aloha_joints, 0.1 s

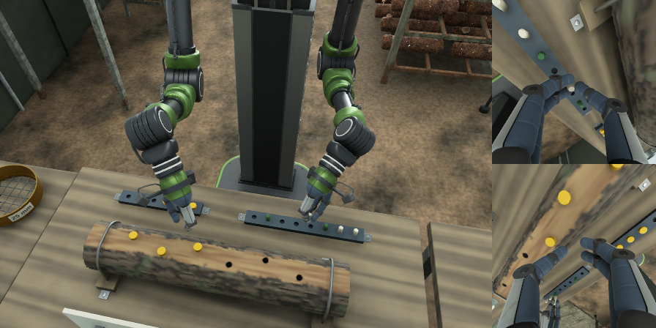R joints -9 13 108 26 -80 145, 588 -90 184, 13 6 -99, -67 -73 -13, 19, tips 0 -19 145, 12 17 147, -12 17 146. L joints 10 -17 121 42 -62 128, 460 197 95, 28 -15 -95, 77 -55 31, 1, tips 0 9 145, 12 -8 147, -12 -11 147. Torso joints 669. Base. Camera 993 159 945, -61 -15 -78, -21 98 -2
[0.178, -0.302, 2.110, 0.728, -1.076, 2.231, 0.01, 0.000, 0.009, 0.145, 0.012, -0.008, 0.147, -0.012, -0.011, 0.147, -0.152, 0.222, 1.886, 0.451, -1.393, 2.533, 0.15, 0.000, -0.019, 0.145, 0.012, 0.017, 0.147, -0.012, 0.017, 0.146, 0.669, 0.000, 0.000, 0.000]

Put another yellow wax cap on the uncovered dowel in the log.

[0.068, -0.191, 2.156, 0.626, -1.153, 2.366, 0.00, 0.000, 0.006, 0.145, 0.012, -0.006, 0.146, -0.012, -0.009, 0.146, -0.058, 0.029, 2.059, 0.537, -1.281, 2.448, 0.15, 0.000, -0.018, 0.145, 0.012, 0.017, 0.147, -0.012, 0.017, 0.146, 0.669, 0.000, 0.000, 0.000]
